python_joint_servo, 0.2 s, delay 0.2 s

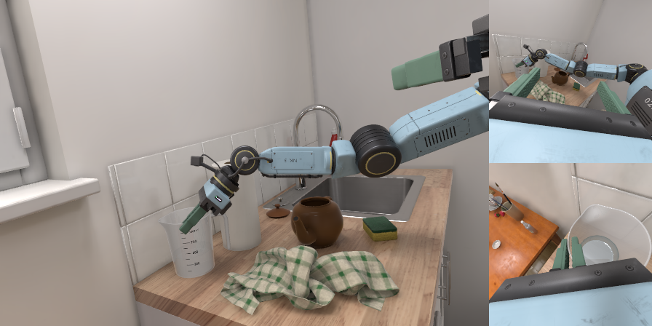R joints 62 22 -22 38 -139 48 -13, 756 -371 136, 76 8 -64, 10 -100 -1, 7. L joints 47 25 -12 109 -71 75 -25, 421 79 412, 0 -100 -7, -100 0 7, 110. Torso joints 386. Camera 649 358 403, -7 -98 -18, -99 9 -12
right.servo_j([1.089, 0.383, -0.387, 0.663, -2.431, 0.843, -0.234])
right.gripper.move(0.007)
left.servo_j([0.816, 0.444, -0.211, 1.909, -1.234, 1.306, -0.445])
left.gripper.move(0.110)
torso.move(0.386)

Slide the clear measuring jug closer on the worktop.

right.servo_j([1.078, 0.380, -0.400, 0.697, -2.488, 0.847, -0.142])
right.gripper.move(0.004)
left.servo_j([0.816, 0.444, -0.210, 1.909, -1.234, 1.306, -0.445])
